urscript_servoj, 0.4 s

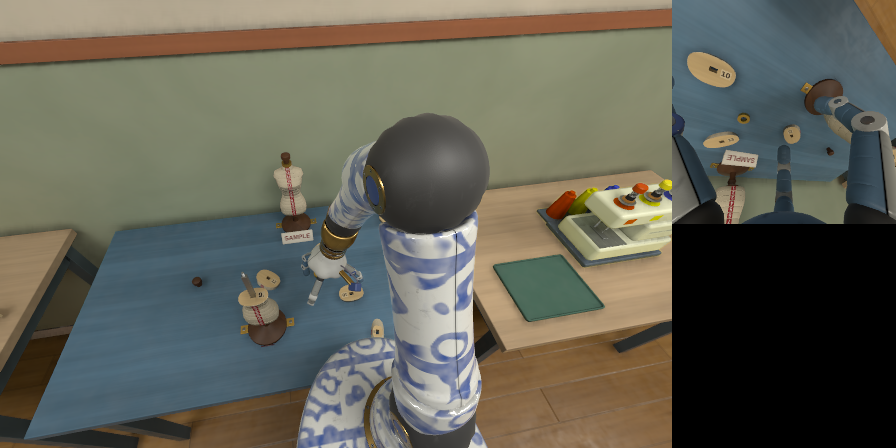R joints -20 17 -10 133 33 33 -110, 378 128 150, -1 25 -97, -6 97 25, 121, tips 0 -111 127, 41 23 147, -41 23 147. Torso joints 541. Base. Camera 17 139 803, 65 -10 -76, -15 -99 0
servoj([-0.3550, 0.2964, -0.1682, 2.3148, 0.5747, 0.5731, -1.9279])
rq_move(38)
set_thumb([0.000, -0.111, 0.127])
set_index([0.041, 0.023, 0.147])
set_middle([-0.041, 0.023, 0.147])
set_torso([0.541])
set_base([0.000, 0.000, 0.0000])

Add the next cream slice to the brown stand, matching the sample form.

servoj([-0.3349, 0.4967, -0.2641, 2.2746, 0.5044, 0.4264, -1.9930])
rq_move(37)
set_middle([-0.041, 0.024, 0.147])
